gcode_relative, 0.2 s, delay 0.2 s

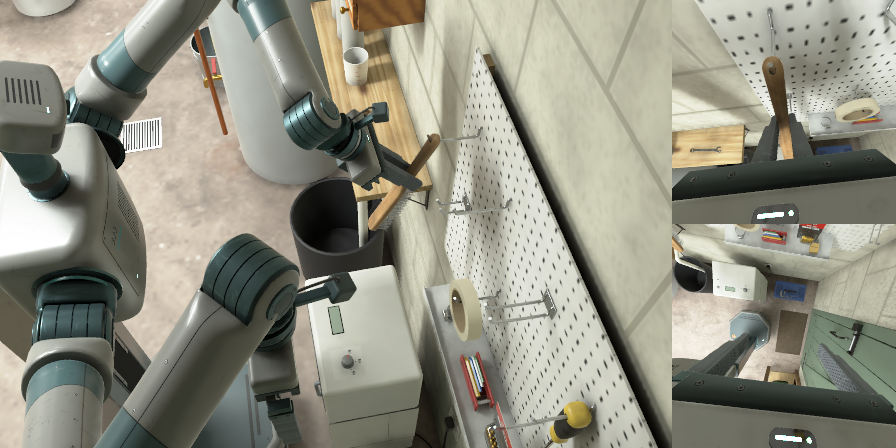R 398 -422 532, 0 0 -100, 0 -100 0, 128. L 661 -31 389, 64 4 -76, 4 -100 -2, 19. Camera 453 -726 1308, 5 56 -83, 98 -17 -5

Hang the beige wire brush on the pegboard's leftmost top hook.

T1 G91 G1 X0.2 Y-0.1 Z-0.1
T2 G91 G1 X10.8 Y-0.8 Z-2.0 A0.2 B-4.6 C-0.1 S1.2
